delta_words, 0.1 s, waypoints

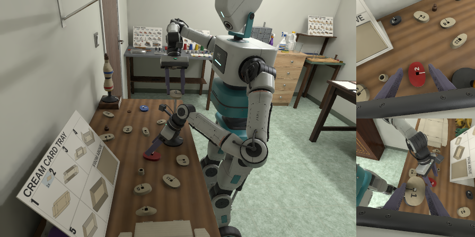R 14 388 959, 10 83 -55, -99 0 -17, 57. L -81 610 817, -54 83 15, 26 0 96, 77. Base. Camera 667, 3 48 88, 100 -7 0

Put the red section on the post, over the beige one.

R down 15 tipaway 0 close 10 L down 8 B500500500
